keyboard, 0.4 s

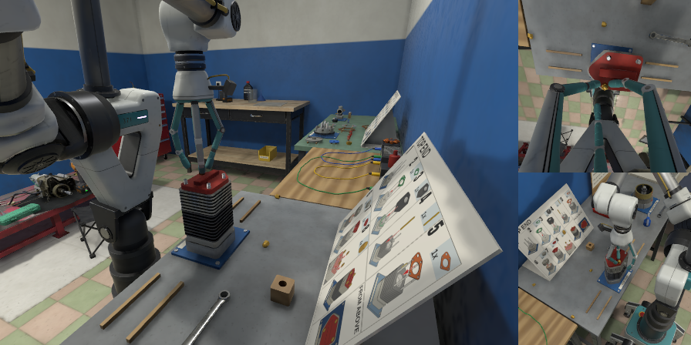R -134 200 563, 1 100 0, -74 0 -68, 42, tips 0 -16 200, 14 8 200, -50 9 204. Camera 392, -1 36 93, 100 2 0

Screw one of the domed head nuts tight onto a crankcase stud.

> r6 x23 middle 36 -2 -4
